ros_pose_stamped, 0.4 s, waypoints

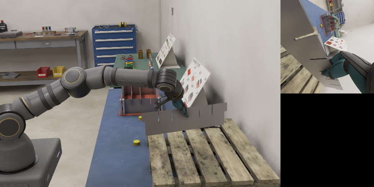R 682 103 1005, 50 -1 -87, 2 100 0, 0, tips 12 33 104, 20 42 105, 4 46 105. Base. Camera 480 -925 1444, 3 95 -32, 100 -4 -3
pose: {position: {x: 0.6824, y: 0.1034, z: 1.0048}, orientation: {x: 0.010, y: 0.966, z: -0.004, w: 0.258}}
gripper: {position: 0.0000}
thumb: {thumb_x: 0.0115, thumb_y: 0.0334, thumb_z: 0.1045}
index: {index_x: 0.0200, index_y: 0.0416, index_z: 0.1053}
middle: {middle_x: 0.0042, middle_y: 0.0458, middle_z: 0.1047}
base: {forward: 0.0000, left: 0.0000, turn_left: 0.000}

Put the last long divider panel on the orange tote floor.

pose: {position: {x: 0.6127, y: 0.1050, z: 1.1483}, orientation: {x: 0.009, y: 0.966, z: -0.004, w: 0.258}}
thumb: {thumb_x: 0.0154, thumb_y: 0.0525, thumb_z: 0.0964}
index: {index_x: 0.0181, index_y: 0.0363, index_z: 0.1018}
middle: {middle_x: 0.0041, middle_y: 0.0378, middle_z: 0.1007}
base: {forward: 0.0000, left: -0.0001, turn_left: 0.000}
